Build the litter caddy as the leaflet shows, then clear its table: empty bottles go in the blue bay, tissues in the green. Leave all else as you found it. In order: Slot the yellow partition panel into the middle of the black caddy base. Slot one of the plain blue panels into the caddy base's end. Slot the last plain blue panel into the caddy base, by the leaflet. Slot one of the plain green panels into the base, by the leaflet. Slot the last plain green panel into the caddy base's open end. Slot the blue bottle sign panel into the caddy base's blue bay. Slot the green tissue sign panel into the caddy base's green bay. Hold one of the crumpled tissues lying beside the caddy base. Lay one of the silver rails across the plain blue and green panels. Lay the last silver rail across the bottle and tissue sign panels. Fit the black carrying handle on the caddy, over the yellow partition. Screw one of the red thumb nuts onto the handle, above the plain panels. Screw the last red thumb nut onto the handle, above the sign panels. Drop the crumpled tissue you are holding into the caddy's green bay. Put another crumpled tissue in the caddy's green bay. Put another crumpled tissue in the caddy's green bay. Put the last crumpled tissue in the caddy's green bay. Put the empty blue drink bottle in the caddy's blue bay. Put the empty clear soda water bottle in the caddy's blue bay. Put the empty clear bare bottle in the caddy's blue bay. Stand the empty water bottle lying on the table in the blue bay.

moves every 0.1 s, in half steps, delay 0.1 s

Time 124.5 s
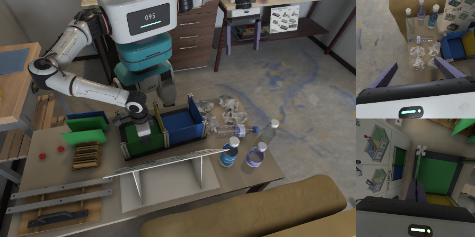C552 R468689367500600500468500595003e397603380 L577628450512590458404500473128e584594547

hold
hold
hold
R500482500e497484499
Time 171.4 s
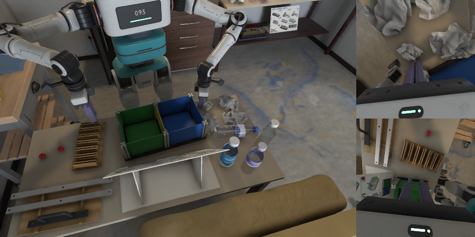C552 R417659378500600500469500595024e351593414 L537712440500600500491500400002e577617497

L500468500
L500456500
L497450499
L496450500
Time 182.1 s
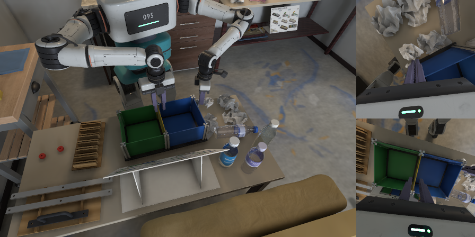C552 R484664394501600500594499534024e410586383 L535691429500600500493500400002e581609487

R461500516501506502500 L469500504500506500500 B514500516
R463500515500506500500 L471500503500506500500 B512500515
R466500512500506500500 L475500502500506500500 B510500513
R472500510500506500500 L478500500500506500500 B509500511
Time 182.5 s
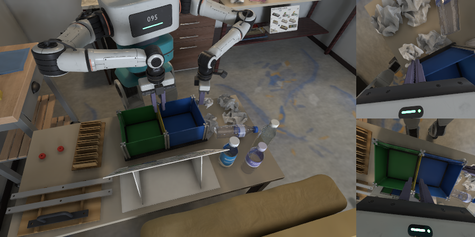C552 R483664394501600500594500534024e411586376 L534691429500600500494500400002e583609485

R477500507501504502500 L481500497500506500500 B507500508
R480500504501504502500 L485500495500504500500 B505500505
R484500502 L490500496500504500500 B502500503
R489500500500502500500 L491500495
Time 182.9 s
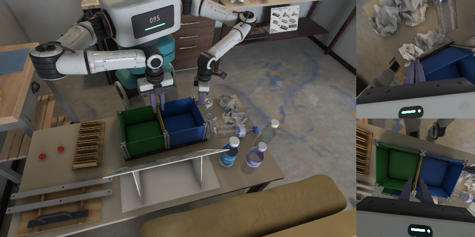C552 R482664394500600500594500533024e411586372 L534691427500600500492500400002e583610483

R493500499500502500500 L494500496
R495500498500502500500e494492502 L496500495500502500500
hold
hold
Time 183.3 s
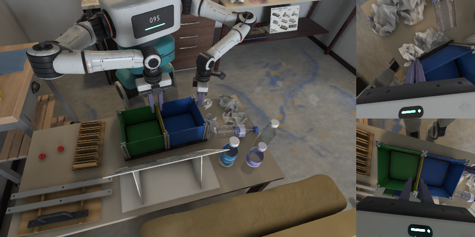C552 R481664393500600500595500532024e409586372 L532691427500600500490500400002e582610482

hold
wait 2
R517502499 L511508511
R537504500 L522516521
R553504502500502500500 L527522528
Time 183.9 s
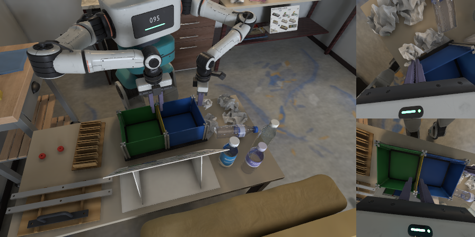C552 R482664393500600500595500532024e411585372 L533691427500600500490500400002e583610482

R562504503 L529522527
R564506502 L528522525
R564506502499502498500 L525522524
R564506502 L524520521
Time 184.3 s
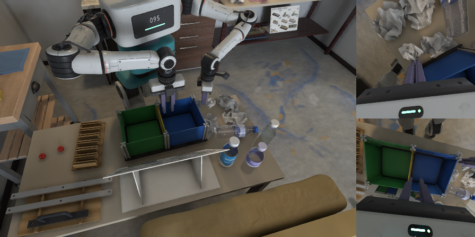C552 R495665394500600500595500531024e424586372 L539696433500600500490500400002e586612490

R565506501500502500500 L518516517
R565506499500502500500 L510510509
R563506500
R564506502499502498500
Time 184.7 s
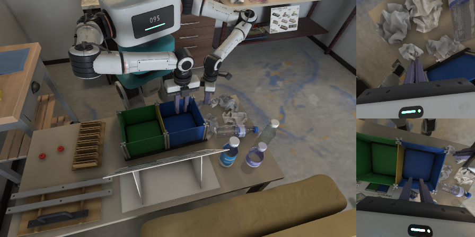C552 R507666394499600501596501529024e438587375 L543700437500600500490500400002e587613495

R562508503
R558512504499502498500
R554518506
R549524508
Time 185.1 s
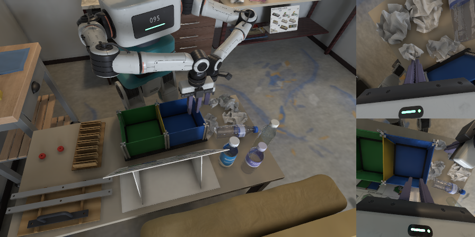C552 R523668395499600501596500528024e450590379 L543700437500600500490500400002e587613495

R542526508
R534522508
R525518507
R512510504
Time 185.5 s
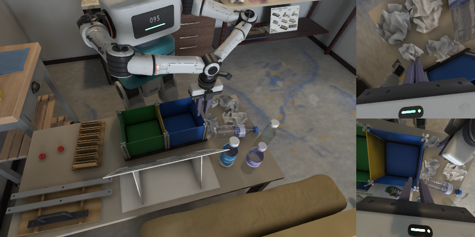C552 R532673397500600500596500528024e459594384 L543700437500600500490500400002e587613495

R504504500
hold
hold
hold
hold
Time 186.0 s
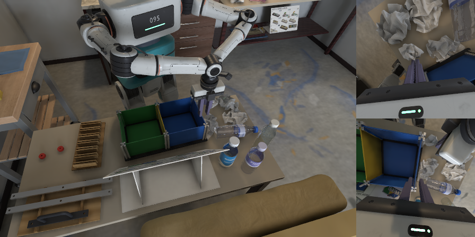C552 R534675397500600500596500528024e461595385 L543700437500600500490500400002e587613495

R498500501
hold
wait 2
R500516500 L498494494491500504500
R500534500 L493488488480500508500
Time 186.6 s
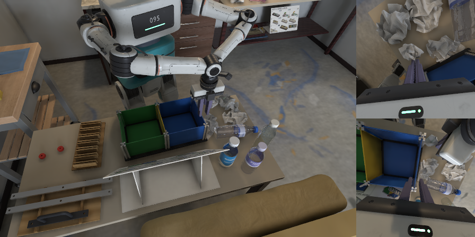C552 R534675397500600500596500528024e460595385 L543700437500600500490500400002e587613495

R501546502 L489486483472502511500
R500546500 L487482479468502511500
R500542500 L489480479464500513500
R498534501498500501476 L487480479465500515500
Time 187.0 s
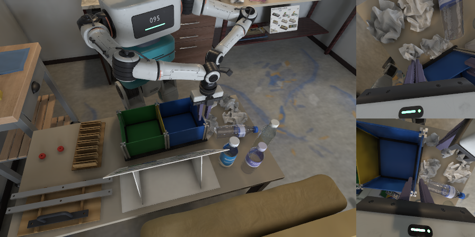C552 R534683397500600500596500528024e461600385 L541697434494598484490483402002e590613505

R500520500 L491482482472500511500
R500508500 L493488488482500508500
R499504498 L495494493491500504500
L499498498496500502500
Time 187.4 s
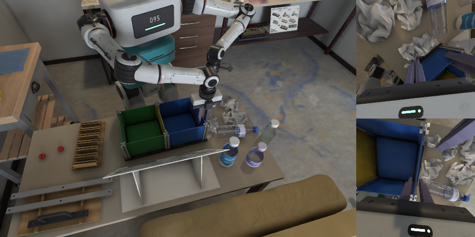C552 R534689397500600499596500528013e462602386 L539693430485591461493459409002e591614516

hold
hold
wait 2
R500498500
R500494500
